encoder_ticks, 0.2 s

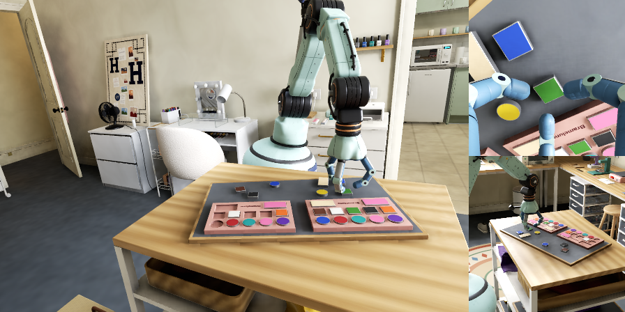R joints 62 27 99 11 50 -28, 219 -448 30, 0 -1 -100, 76 -66 0, 39, tips 0 -28 132, 24 14 133, -24 14 133. Torso joints 235. Base. Camera 287 -1187 384, -44 84 -33, 89 44 -9
2758,2352,3180,2170,2611,1729,39,0,-28,132,24,14,133,-24,14,133,235,0,0,2048

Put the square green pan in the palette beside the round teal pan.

2757,2359,3182,2172,2602,1727,40,0,-28,133,24,14,133,-24,14,132,235,0,0,2048
